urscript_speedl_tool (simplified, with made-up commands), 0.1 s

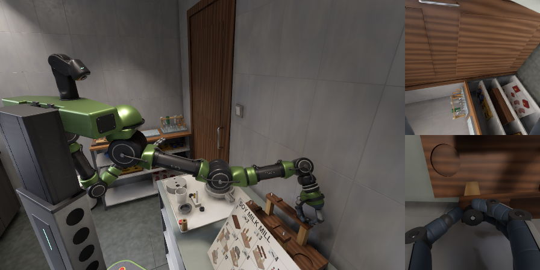R 441 634 629, 0 100 1, -49 -1 87, 19, tips 0 -21 144, 12 7 144, -12 22 147. L -304 614 1257, 66 33 67, -26 94 -20, 126, tips 0 103 127, 12 -102 129, -12 -102 129. Base. Camera 805, 0 36 93, 100 1 0

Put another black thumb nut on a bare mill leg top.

right: speedl(in_tool([0.000, 0.000, 0.000, 0.00, -0.01, -1.94]), a=5)
right: rq_move(206)
right: set_thumb([0.000, 0.000, 0.000])
right: set_index([0.000, 0.000, 0.000])
right: set_middle([0.000, 0.000, 0.000])
left: speedl(in_tool([0.000, 0.000, 0.000, 0.00, 0.00, 0.00]), a=5)
left: rq_move(0)
left: set_thumb([0.000, 0.000, 0.000])
left: set_index([0.000, 0.000, 0.000])
left: set_middle([0.000, 0.000, 0.000])
set_base([0.000, 0.000, 0.00])
